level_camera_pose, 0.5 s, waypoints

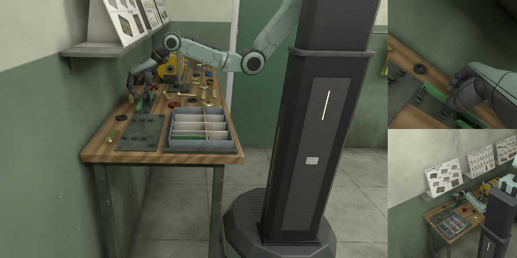R -227 351 1087, -7 100 0, -100 -7 0, 15, tips 20 39 149, 31 73 149, 8 73 150, -13 49 80. Base. Camera 407, 1 43 90, 100 -2 0
R443588522493600500400493500015t500500500i500500500m500500500r500500500 B500500500

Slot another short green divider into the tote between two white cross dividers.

R443593523493600500400493500015
